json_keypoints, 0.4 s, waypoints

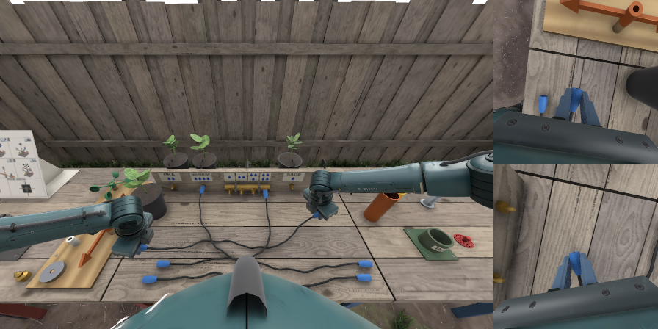R 462 -274 52, 12 -26 -96, -90 -44 1, 18. L 331 339 72, 1 28 -96, 100 -7 -1, 18. Base. Head 0 41. Camera 113 0 610, 75 0 -66, 0 -100 0
{"right": {"points": [448.2, -242.7, 166.9, 478.9, -266.3, 51.8, 445.1, -282.7, 52.2]}, "left": {"points": [329.6, 305.1, 187.0, 349.8, 337.8, 71.8, 312.3, 340.3, 72.0]}, "base": [0.0, 0.0, 0.000], "head": [0.000, 0.721]}

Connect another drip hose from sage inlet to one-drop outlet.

{"right": {"points": [455.6, -225.1, 189.8, 485.8, -242.8, 74.6, 471.5, -256.8, 74.7]}, "left": {"points": [367.5, 221.1, 192.6, 391.9, 246.6, 77.5, 374.4, 256.3, 77.7]}, "base": [0.1, 0.0, 0.000]}
